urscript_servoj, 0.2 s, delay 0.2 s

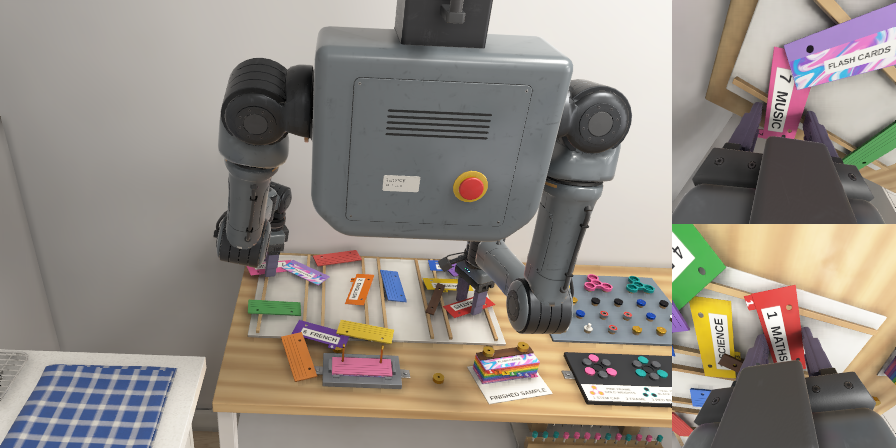R joints -10 0 -4 95 12 -84 55, 368 -232 788, 1 0 -100, -89 -45 0, 49. L joints 15 9 -5 67 -22 -82 -43, 499 293 790, -1 12 -99, -92 -40 -4, 61. Torso joints 558. Base. Camera -809 143 1692, 86 -2 -51, 0 -100 5
servoj([-0.1756, -0.0029, -0.0766, 1.6523, 0.2143, -1.4696, 0.9625]) # right
rq_move(121) # right
servoj([0.2568, 0.1555, -0.0808, 1.1739, -0.3764, -1.4266, -0.7465]) # left
rq_move(91) # left
set_torso([0.558])
set_base([0.000, 0.000, 0.0000])

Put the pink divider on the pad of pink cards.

servoj([-0.1772, -0.0014, -0.0781, 1.6543, 0.2152, -1.4701, 0.9635]) # right
rq_move(135) # right
servoj([0.2519, 0.1574, -0.0848, 1.1761, -0.3733, -1.4184, -0.7440]) # left
rq_move(131) # left
